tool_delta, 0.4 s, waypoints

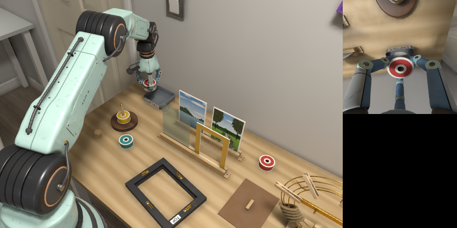R -97 719 975, 2 100 4, -21 -4 98, 31, tips 0 -24 145, 20 12 145, -20 12 145. Base. Camera 841, 0 67 74, 100 1 0

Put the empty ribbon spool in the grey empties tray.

R466521550498499507485t500507497i495495498m505495498 B500500500
